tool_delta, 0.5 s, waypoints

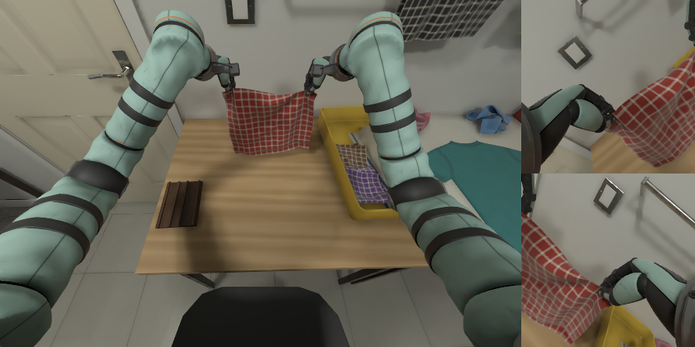R 128 275 472, -20 96 18, -10 -20 97, 0, tips 15 38 103, 18 47 105, 4 42 103. L -79 273 472, 19 96 19, -6 21 -98, 0, tips 11 -41 101, 18 -47 105, 3 -46 104. Base. Head 0 46. Camera 550, 0 81 59, 100 0 0

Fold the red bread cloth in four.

R501500501t503527484i499478489m500493496 L500501501t506476485i499522489m501509495 B500500499
